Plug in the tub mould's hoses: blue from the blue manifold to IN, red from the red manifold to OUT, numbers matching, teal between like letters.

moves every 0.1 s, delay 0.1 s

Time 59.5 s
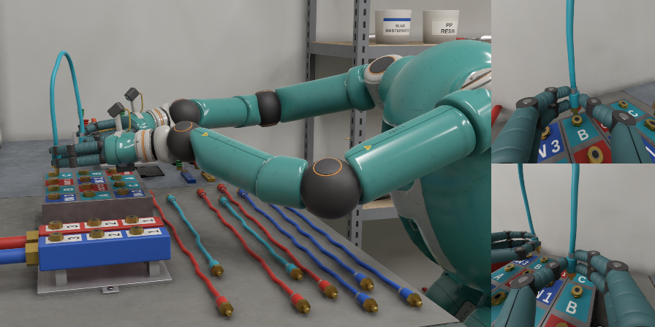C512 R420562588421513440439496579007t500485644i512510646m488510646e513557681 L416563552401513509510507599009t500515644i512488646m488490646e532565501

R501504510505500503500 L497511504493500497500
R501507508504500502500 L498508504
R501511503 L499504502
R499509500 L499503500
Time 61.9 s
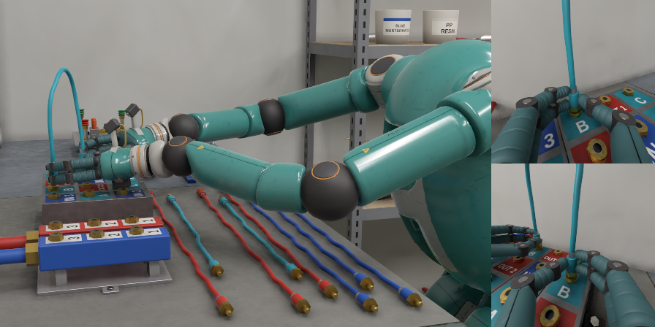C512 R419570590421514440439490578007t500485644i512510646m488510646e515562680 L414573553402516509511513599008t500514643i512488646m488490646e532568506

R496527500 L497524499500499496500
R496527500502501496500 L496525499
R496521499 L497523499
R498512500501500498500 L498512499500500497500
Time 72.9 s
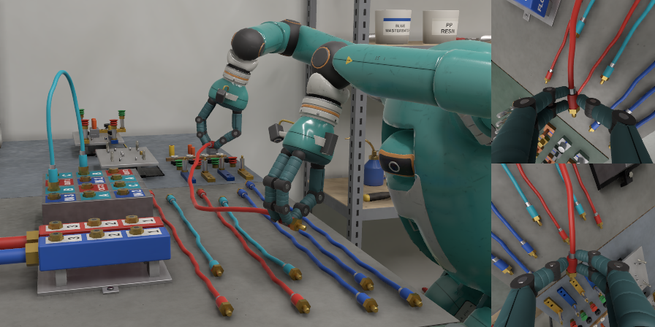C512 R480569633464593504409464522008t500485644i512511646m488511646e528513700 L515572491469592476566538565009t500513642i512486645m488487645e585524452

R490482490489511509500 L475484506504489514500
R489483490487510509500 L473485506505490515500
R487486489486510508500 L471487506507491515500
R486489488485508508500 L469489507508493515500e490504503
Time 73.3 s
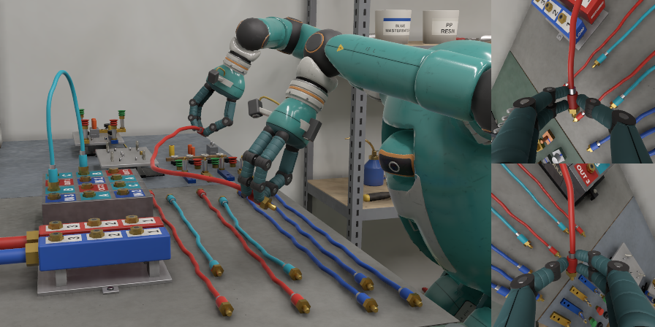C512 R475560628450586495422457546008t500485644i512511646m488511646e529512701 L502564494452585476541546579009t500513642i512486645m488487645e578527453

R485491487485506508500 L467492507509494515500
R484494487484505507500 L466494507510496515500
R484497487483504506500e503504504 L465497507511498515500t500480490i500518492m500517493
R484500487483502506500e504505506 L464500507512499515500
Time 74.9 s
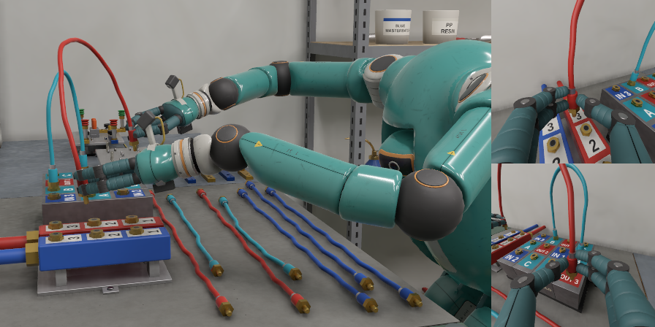C512 R441560599423526441438494578008t500486644i512511646m488511646e522543699 L437565506403522510512509599008t500512642i512486645m488488645e559564467

R485503490496501506500t500529484i500477488m500476488e497536483 L482502502500500508500t500475485i500523489m500522489
R492503494498501503500t500523488i500481491m500480491e499523489 L490504501500500504500t500480490i500519492m500518492
R496500497499500502500t500522489m500481491e500513494 L495500500t500481491i500517493m500517493
R499500499499500501500t500521489i500482491e501509497
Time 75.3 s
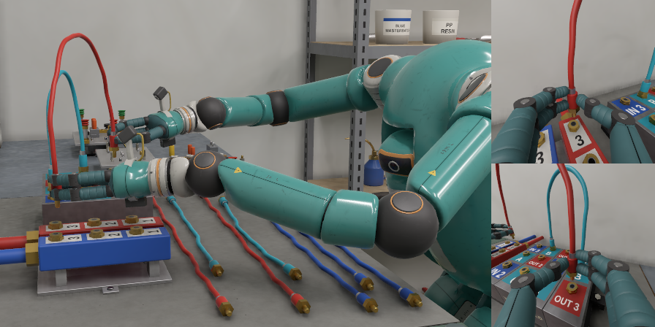C512 R434562594421514440439494579008t500486644i512511646m488511646e521560691 L428567508401510510511509599009t500512643i512486646m488487645e554571475

Re501506498
L500500500
R500500499
hold
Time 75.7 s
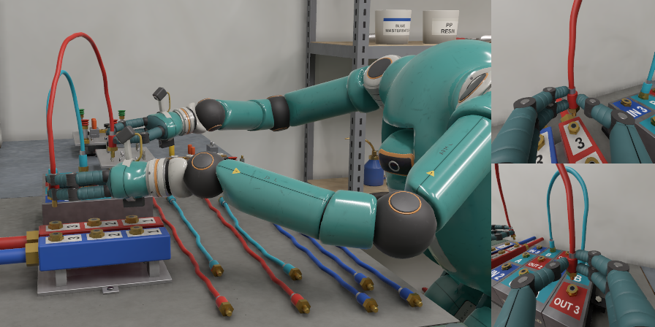C512 R434562594421513440439494579008t500486644i512511646m488511646e521561691 L427567508401510510511509599009t500512643i512486646m488487646e554571475

R500500500
hold
R501504501501500500500 L501504500
R503511502503500499500 L504511500497500498500
R503513502 L503514500496500497500
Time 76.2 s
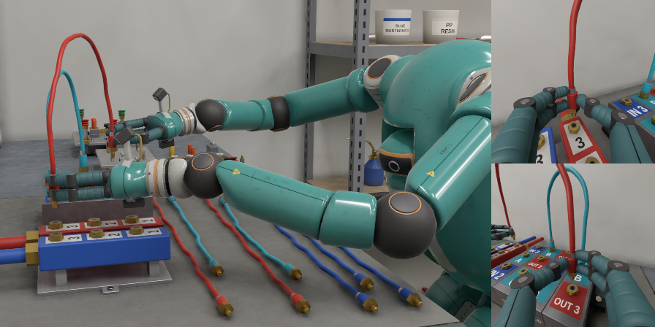C512 R434563594421513440439494579008t500486644i512511646m488511646e521561691 L427567508401510510511509599009t500512643i512486646m488487646e554572475

R501509500 L500510500
R498507498 L497507500
R497505498 L496505500
R498504498 L497504501
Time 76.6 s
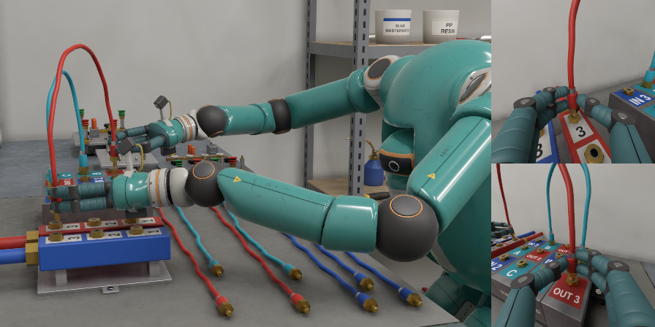C512 R434567594421515440439493579008t500486644i512511646m488511646e522563691 L428572507401513510511512599009t500512643i512486646m488487646e555573475

R498504498 L498504501
R499505499 L499505500
R499507500t500523488i500481490m500480490 L499507500i500519492
R499508500t500526486i500478489m500477489 L499508500t500477488i500521491m500520491
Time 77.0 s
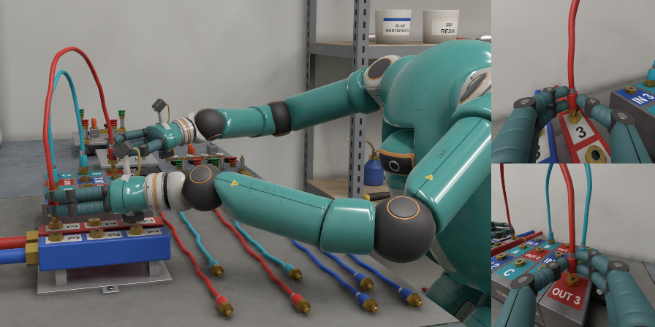C512 R434569594421515440439493579008t500486644i512511646m488511646e522565690 L427574508401512510511512599009t500512643i512486646m488487646e554574476

R499507500501500499500t500529483i500476487m500475487 Lt500474485i500524489m500523489
Rt500530482i500475486m500474486 Lt500472483i500526487m500525487
Li500527487
Lt500472483
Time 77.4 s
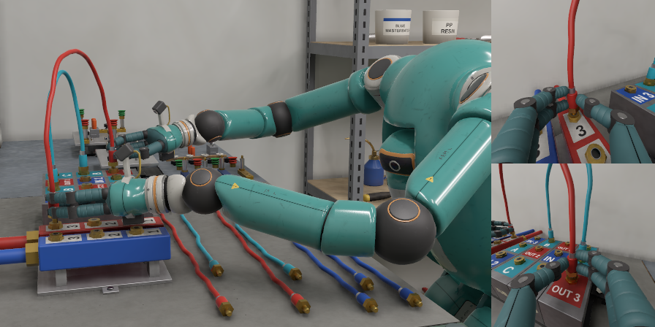C512 R434570594421516440439492579007t500486644i512511646m488511646e522565690 L427574508401512510511512599008t500512643i512486646m488487646e554574477

R499506499 L499508500
R499509499500500499500 L499511500500499498500
R498513500 L499514500
R498516500501500498500 L499516500500500498500
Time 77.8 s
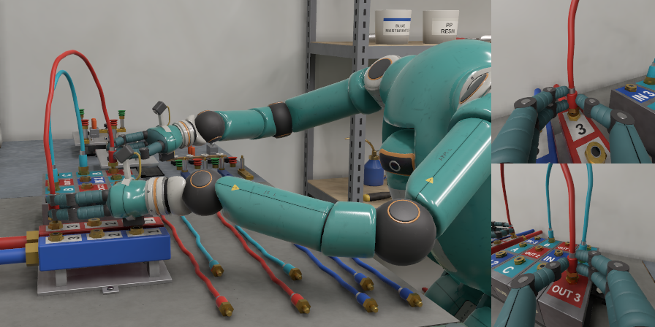C512 R434570594421515440439492579007t500486643i512511646m488511646e522566690 L427575508401512509511513599008t500512643i512486646m488487646e554575477

R498518499 L498519499500500497500
R497521499 L497522499
R497524499501500496500 L497525499501500496500
R496524499502500496500 L497525499501500496500
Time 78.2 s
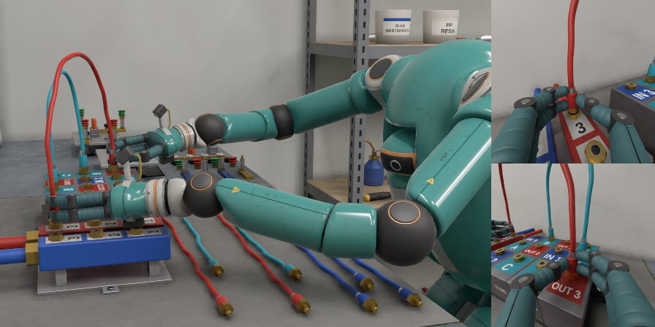C512 R434571594421515440438492578007t500486643i512511646m488511646e522567689 L427576508401512510511513599008t500511643i512486646m488487646e554576478

R496525498 L496526500
L496526500500499495500
R497519499501501496500 L497520499500499496500
R498508500500501497500e500497503 L499508499501500497500
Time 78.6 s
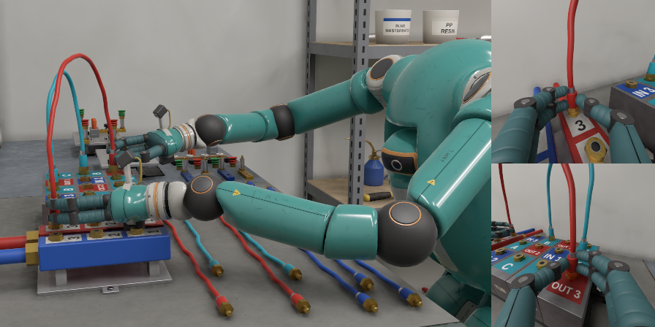C512 R434572594422515440438491578007t500487643i512511646m488511646e522567689 L427577508401512510511513598008t500511643i512485646m488487646e554576478

R499501500500500498500t500527485i500477488m500477488 L500501499501500498500t500475486i500525488m500523489
R499498501t500515493i500489494m500489494 L500498499t500487494i500514494m500512495
R499497501t500499500i500503499m500503499 L500497499t500503501i500500499m500499500e500494496
Rt500494502i500508501m500508501 L500497500t500509503i500495501m500494501e500495497
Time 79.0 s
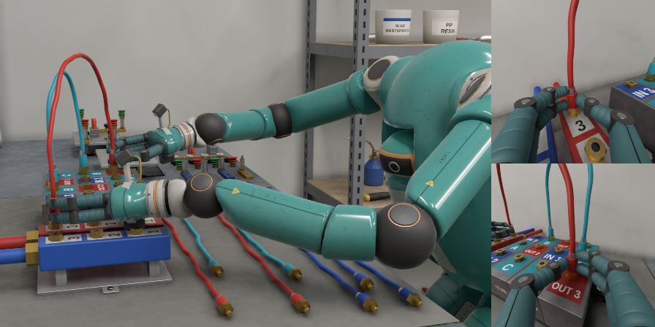C512 R434571594422516440438493578008t500486643i512511646m488512646e522565690 L427576508401513510511513599009t500512643i512486646m488487646e555575476

Rt500493502i500509501m500508501 L500497500t500509503i500494501m500493501e500498499
R500499500t500494502m500507501 Lt500508502m500493501e500499500
Rt500497501i500503500m500503500 Lt500502500i500498500m500497500
Rt500499500
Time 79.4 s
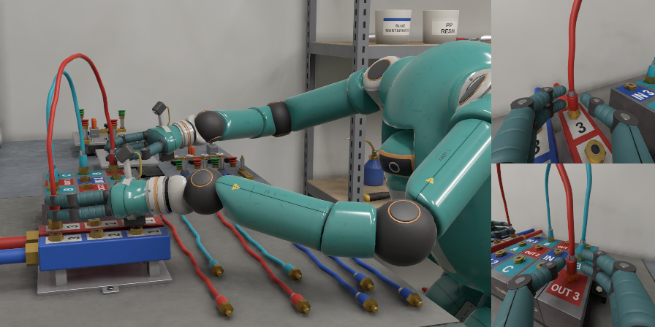C512 R434570594422516440438493578024t500479646i512520646m488520647e522565690 L427575508401513510511512599024t500522646i512481647m488480647e554575476

Rt500501500i500499500m500499500 Lm500501500
R500502500 L500503500
hold
hold
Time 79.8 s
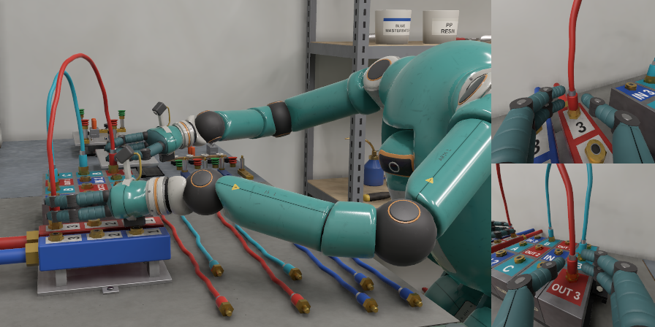C512 R434571594422516440438493578023t500479646i512519646m488519646e522565690 L427575508401513510511512599023t500521645i512481647m488481647e555575476

hold
R509499507502500497500 L512499499500500496500
R519496514505500493500 L524496497499500492500
R526492519508500491500 L533493496498500488500e516470472
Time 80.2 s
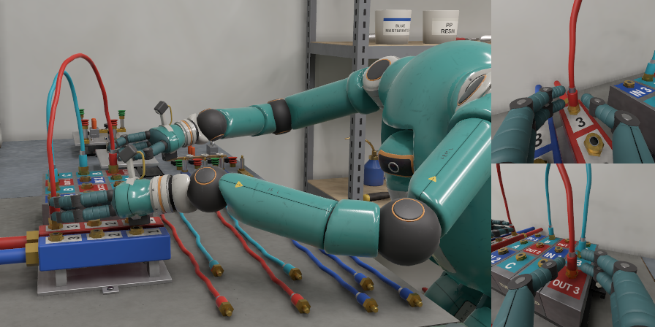C512 R438570597422522441438493578022t500480646i512519646m488519646e523560695 L432574507402519509512512599023t500521645i512481647m488481647e557572472

R528493520511500489500 L538493496497500485500e517462471
R529494520513500489500 L542493493495500484500e520459472
R529495518515500490500 L546496490492500483500e522459474
R528495515517499492500 L548496489490500484500e523460478
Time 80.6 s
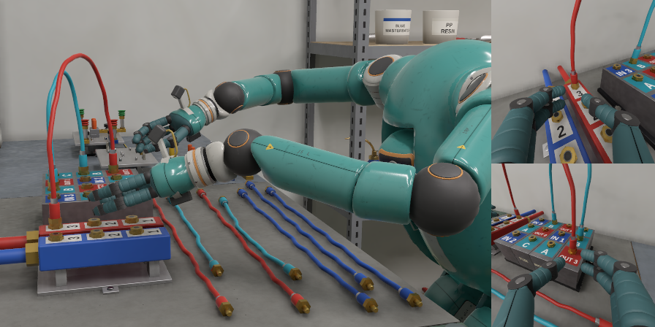C512 R450567606427544447437488577022t500480646i512519646m488519646e526541703 L451572504409541506514517597023t500521645i512481647m488481647e566555459

R527496513518499493500 L548496488490500484500e523462483
R525496512518499493500 L546495488489499485500e523464486
R524497511518499493500 L545497488488499485500
R524497510518499494500 L544497487488500485500
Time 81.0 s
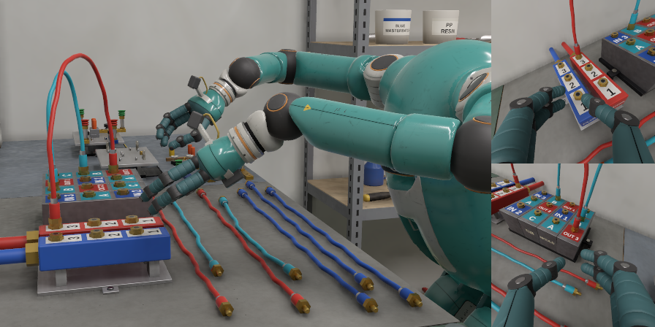C512 R461566611432561459435476572022t500480646i512519646m488519646e527532704 L469571499419558498518528594023t500521645i512481647m488481647e574543454

R523497509518499495500t500498500i500502500m500502500 L544496487488500485500t500501500i500498500m500498500
R522498509518499494500 L544497487488500485500
R522498509518498494500 L543498487488501485500
R521499508517497494500 L541499487489502485500
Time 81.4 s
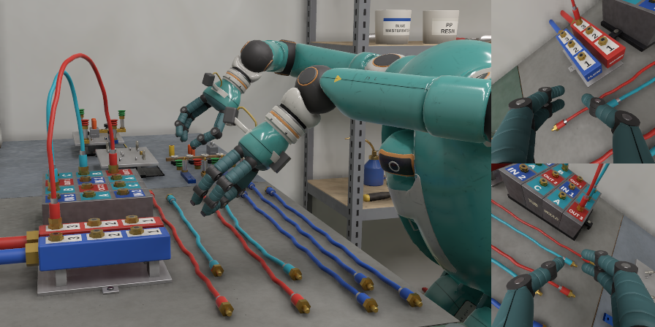C512 R471565616439575476431463562025t500478646i512521646m488521647e526526702 L489570493433573486526540588025t500522646i512479647m488479647e583530451

R521502508517495494500e494489492 L540501488490503485500
R520504508516493493500 L539503488490505485500
R519505508515492493500 L538505489491507485500
R518507507514491493500 L535506489493509485500
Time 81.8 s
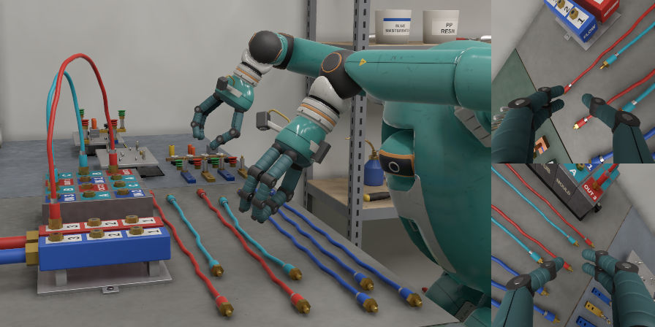C512 R480566620448585491422457546026t500478646i512521646m488521647e523521699 L507571487450583477540546579026t500522646i512479647m488479647e592521451

R516509507513490492500 L532507490494510486500
R515510506512489491500 L529508491495510486500
R514511506511488491500 L527509491496511486500
R512512506510487491500 L525510491497512486500
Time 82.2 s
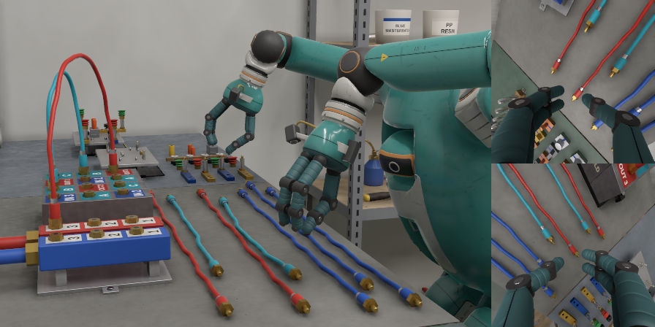C512 R488570623459591501411460524026t500478646i512521646m488521647e522520696 L522574483465590476561542567026t500522646i512479647m488479647e601513452

R511512506509487491500 L524510492498512487500
R510513505508486491500 L522511493499512487500
R510513504508486491500 L520512493499513487500
R509514504507486490500 L518512493500513488500
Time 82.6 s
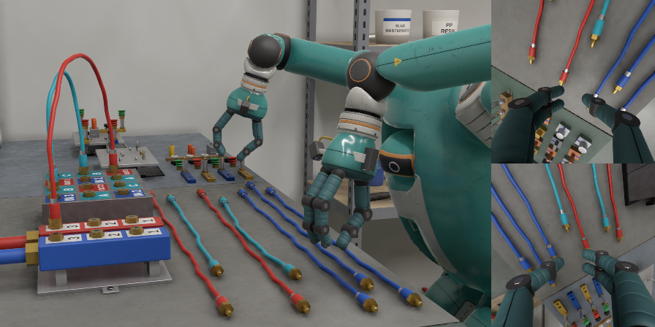C512 R493575626471596506404471500026t500478646i512521646m488521647e521522696 L532579479479595479580529553026t500522646i512479647m488479647e607507455

R508514503506486490500 L517512494500513488500
R508514503506486491500 L515512495501513489500
R507513503505487491500 L513511496501512490500
R505511502504490492500e497501496 L510509496501509492500
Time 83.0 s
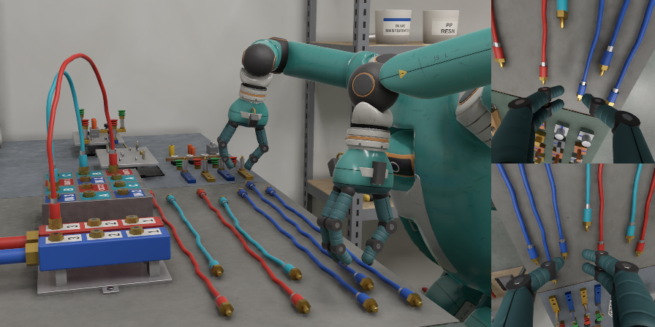C512 R498582627485598510404488475026t500478646i512521646m488521647e519525694 L541584477493598483593513534026t500522646i512479647m488479647e609505455

R503508502503493495500 L507508497501507493500
R502505501501496497500 L504505498501505496500
R501503501501498498500 L502502499500502498500
L501500500500501499500
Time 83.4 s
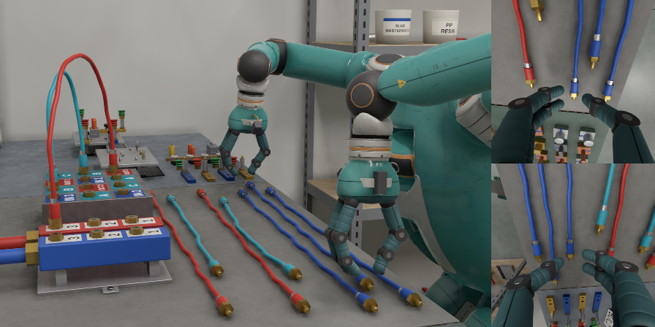C512 R499585628490599512406495468026t500478646i512521646m488521647e519525694 L543587476499599485596506527026t500522646i512479647m488479647e608506455

R500500500500499500500
hold
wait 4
R499499500 L500499500
hold
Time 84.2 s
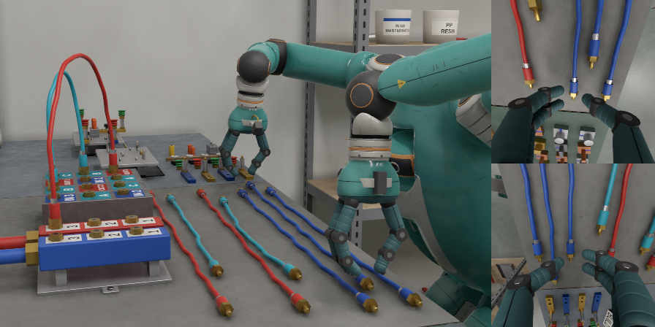C512 R499585628490599512406495467026t500478646i512521646m488521647e519525694 L543587476499599485596505526026t500522646i512479647m488479647e608506455

hold
hold
R501512500500503500500 L500512498499499500500
R502523501500506500500 L500523496
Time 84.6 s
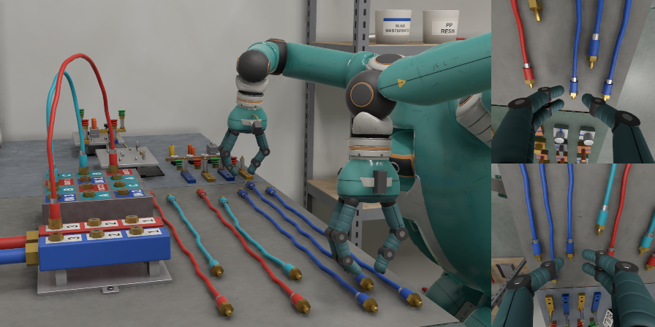C512 R499585628490599512406495467026t500478646i512521646m488521647e519525694 L543587476499599485596506527026t500522646i512479647m488479647e609506455

R502526500500505500500 L500526497
R501522500 L500522499
R500518500 L500518500
R500514500 L500514501
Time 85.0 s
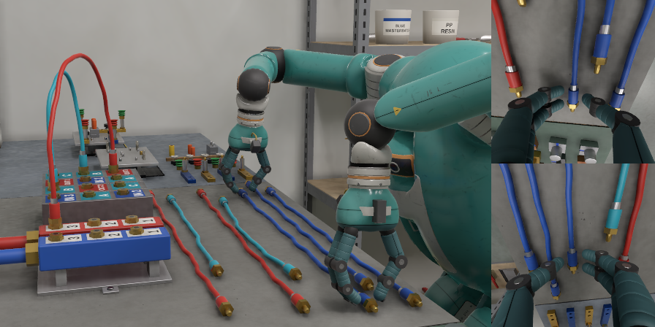C512 R499595628491599513404495473026t500478646i512521646m488521647e518530693 L543597475499599484596505527026t500522646i512479647m488479647e606510453

R500509500 L500510500
Lt500501501
Rt500504500i500495500m500495500 Lt500498501i500505500m500506500
hold
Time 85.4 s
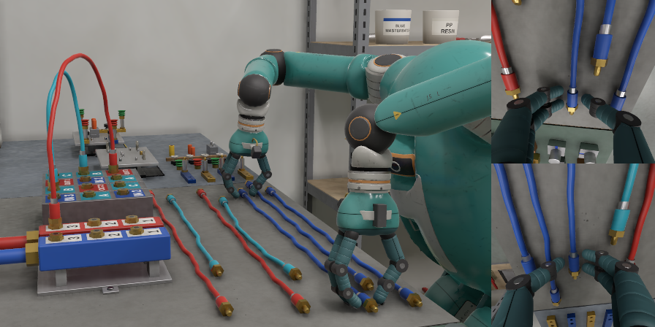C512 R500598628491599513404495472025t500479645i512521646m488521647e518531693 L543598475499599484596505527025t500521644i512478646m488479647e605511453

Rm500495500 Lm500506500
Rt500504501i500495500m500495500 Lt500497501i500505500m500506500
Rm500495500 Li500505500m500506500
Rt500504500i500495500m500495500 Lt500502501i500505500m500506500
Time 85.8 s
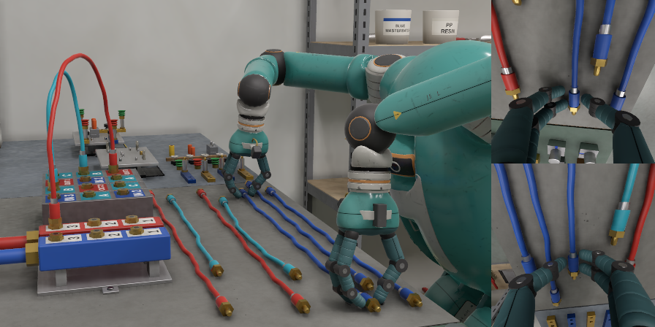C512 R500597628491599513404495472015t500483645i512515647m488514647e518532693 L543598475499599484596505527019t500520645i512481647m488487647e605511453

Rt500505500i500495500m500495500 Li500505500m500506500
Rt500501500i500495500m500499500 Li500505500m500501499
Rt500506498i500496498m500495498 Li500505500
Rt500520491i500486494m500485493 Lt500502501i500505500
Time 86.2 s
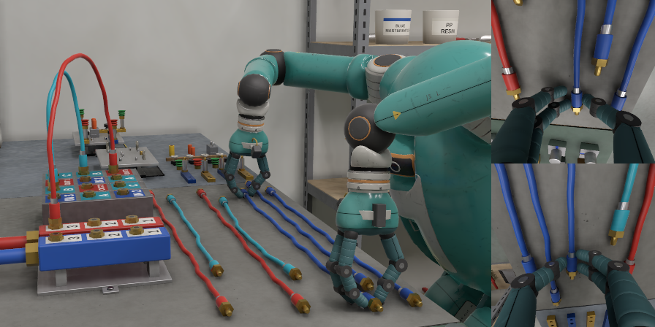C512 R500597628491599513404495472012t500483646i512512647m488512647e518531693 L543598475499599484596506527018t500522645i512484647m488490647e605511453

Rt500532482i500477488m500476487 Li500505500
Rt500534479i500475486m500473485 Li500505500
Ri500474486 Li500502500
Lt500488496i500510496m500509496
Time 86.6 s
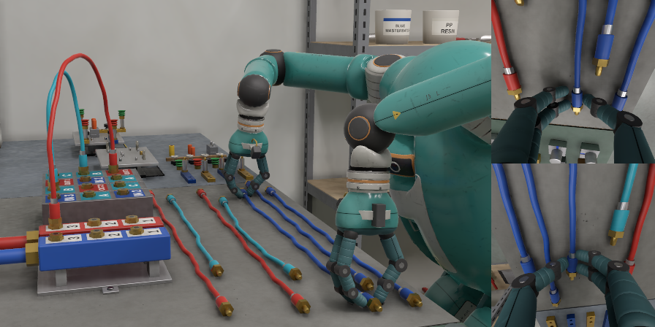C512 R499598628491599513404495473008t500486644i512511646m488511646e518532693 L543598475499599484596506527018t500523645i512486647m488489646e605511453

Lt500475490i500519491m500519491
Lt500467483i500526487m500526486
R499500500 L499506500i500523488m500524487
R499496499 L499501500
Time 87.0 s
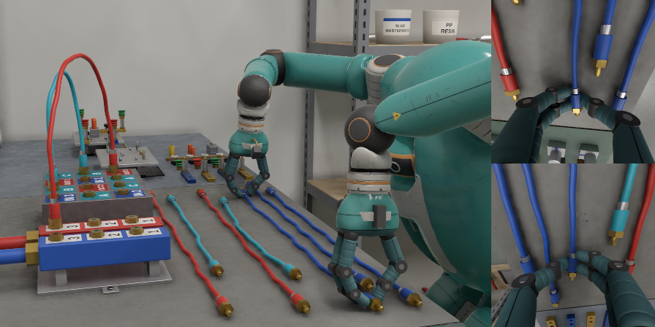C512 R499598628491599513404495473008t500486644i512511646m488511646e518532693 L543598475499599484596505527009t500518643i512490644m488493645e605511453

R499490498 L499495501i500522489
R500485498t500527485i500478489m500477489 L499489502
R501487498t500523488i500482491m500481491 L500488502t500476489i500519491m500520490
Lt500481492i500516493m500517492
